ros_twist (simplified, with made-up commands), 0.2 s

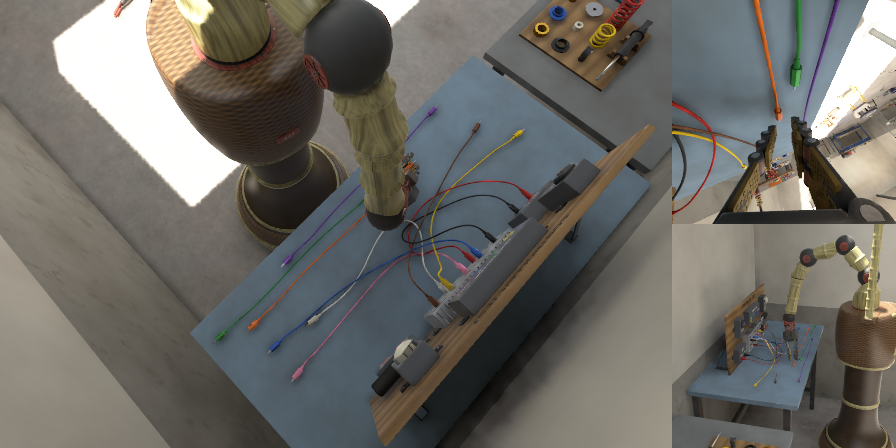R 400 246 52, -39 64 -66, -92 -21 34, 24. Base. Camera 679 -135 1046, -25 12 -96, 55 83 -4

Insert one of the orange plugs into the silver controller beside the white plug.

twist: {linear: {x: 0.002, y: 0.003, z: -0.061}, angular: {x: 0.00, y: 0.00, z: 0.00}}
gripper: {position: 0.024}
cmd_vel: {linear: {x: 0.000, y: 0.000}, angular: {z: 0.00}}
